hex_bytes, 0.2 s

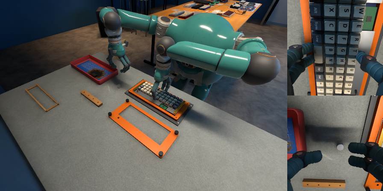R -124 406 617, 2 100 -1, 85 -2 -53, 38, tips 0 -28 130, 12 27 131, -12 27 131. L 87 461 501, 0 100 -3, -64 -2 -77, 66, tips 0 42 145, 12 -41 146, -12 -41 146. Base. Camera 501, 1 69 72, 100 -1 0

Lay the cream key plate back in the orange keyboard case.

800800800800800800B328008008008008008008008008007F27F881B83D7EA81C97F800800800800800800800800800800800800
